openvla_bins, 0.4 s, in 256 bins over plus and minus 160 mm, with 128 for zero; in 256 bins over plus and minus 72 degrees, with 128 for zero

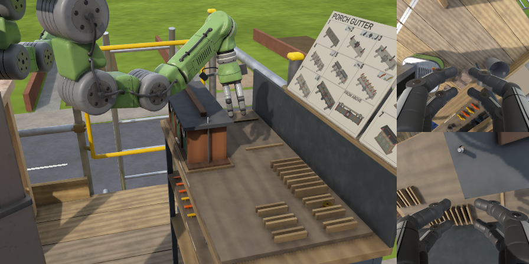R 117 -68 1229, 21 94 28, 3 -29 96, 34, tips 19 -25 147, 18 25 146, -18 25 146, -18 -25 146. L -500 -211 1629, 2 90 43, 57 -37 74, 15, tips 18 15 146, 18 -16 146, -18 -16 146, -18 15 147. Base. Camera 685, -2 -90 -43

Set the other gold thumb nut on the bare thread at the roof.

195 166 76 126 172 140 69 128 128 128 128 128 128 128 128 128 128 128 128 128 128 128 128 128 128 30 128 128 128 128 128 128 128 128 128 128 128 128 128 128 128
